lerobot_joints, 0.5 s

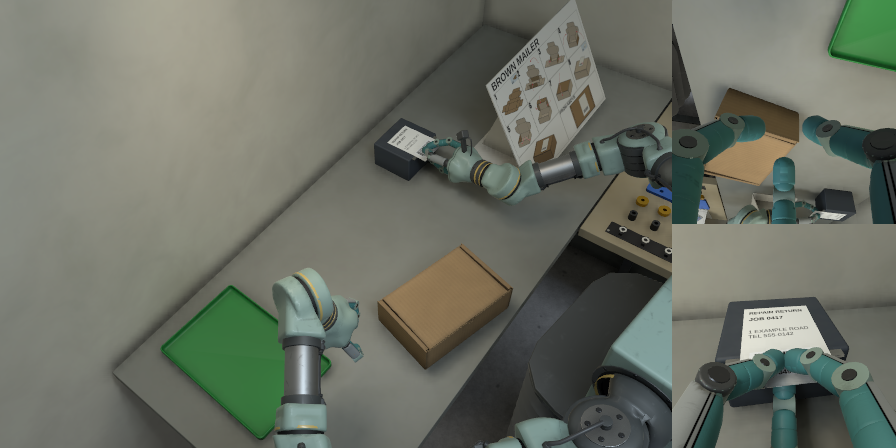R joints 66 40 -95 82 -7 -54 -116, 743 -269 79, 98 -2 -21, -12 -87 -49, 1, tips 0 -7 148, 7 4 147, -9 5 148. L joints 79 60 -66 105 -114 109 58, 474 273 189, 4 -34 -94, 69 69 -22, 33, tips 0 25 147, 21 -12 146, -21 -12 147. Torso joints 343. Base. Camera 19 625 1208, 50 -39 -77, -69 -72 -8
{"right_j1.pos": 66.3, "right_j2.pos": 40.0, "right_j3.pos": -95.2, "right_j4.pos": 82.4, "right_j5.pos": -6.9, "right_j6.pos": -54.2, "right_j7.pos": -116.2, "right_grip.pos": 1, "right_thumb_x.pos": 0.0, "right_thumb_y.pos": -7.4, "right_thumb_z.pos": 147.5, "right_index_x.pos": 7.3, "right_index_y.pos": 4.1, "right_index_z.pos": 147.3, "right_middle_x.pos": -8.7, "right_middle_y.pos": 5.3, "right_middle_z.pos": 148.1, "left_j1.pos": 79.4, "left_j2.pos": 59.5, "left_j3.pos": -66.2, "left_j4.pos": 105.3, "left_j5.pos": -114.4, "left_j6.pos": 109.2, "left_j7.pos": 57.9, "left_grip.pos": 23, "left_thumb_x.pos": 0.0, "left_thumb_y.pos": 24.6, "left_thumb_z.pos": 146.6, "left_index_x.pos": 21.2, "left_index_y.pos": -12.5, "left_index_z.pos": 146.5, "left_middle_x.pos": -21.0, "left_middle_y.pos": -12.0, "left_middle_z.pos": 146.6, "t1.pos": 342.6, "forward.pos": 0.0, "left.pos": 0.0, "turn_left.pos": 0.0}

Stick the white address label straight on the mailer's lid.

{"right_j1.pos": 67.3, "right_j2.pos": 40.7, "right_j3.pos": -95.2, "right_j4.pos": 83.8, "right_j5.pos": -5.3, "right_j6.pos": -54.7, "right_j7.pos": -117.3, "right_grip.pos": 14, "right_thumb_x.pos": 0.0, "right_thumb_y.pos": 14.3, "right_thumb_z.pos": 132.2, "right_index_x.pos": -18.2, "right_index_y.pos": -10.1, "right_index_z.pos": 125.7, "right_middle_x.pos": 18.2, "right_middle_y.pos": -10.7, "right_middle_z.pos": 125.5, "left_j1.pos": 79.4, "left_j2.pos": 59.6, "left_j3.pos": -66.1, "left_j4.pos": 105.5, "left_j5.pos": -114.4, "left_j6.pos": 109.2, "left_j7.pos": 58.0, "left_grip.pos": 23, "left_thumb_x.pos": 0.0, "left_thumb_y.pos": 24.6, "left_thumb_z.pos": 146.7, "left_index_x.pos": 21.1, "left_index_y.pos": -12.5, "left_index_z.pos": 147.2, "left_middle_x.pos": -21.3, "left_middle_y.pos": -12.1, "left_middle_z.pos": 146.9, "t1.pos": 342.6, "forward.pos": 0.0, "left.pos": -0.1, "turn_left.pos": 0.0}
